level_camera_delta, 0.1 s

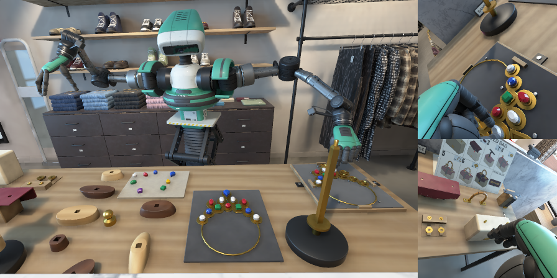R -614 110 844, 0 100 0, -61 0 -79, 96, tips 15 -12 123, 21 106 124, 4 106 125, -13 107 122, -28 104 102. L 442 374 638, -1 100 -1, 23 1 97, 2, tips 15 -33 125, 16 -57 125, 6 -43 74, -10 -41 66, -22 -39 59. Base. Camera 421, -1 38 93, 100 3 0

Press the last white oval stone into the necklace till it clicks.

R500500500 L500503500500500500498t501496498i500504499m500500500r500500500l500500500 B500500500
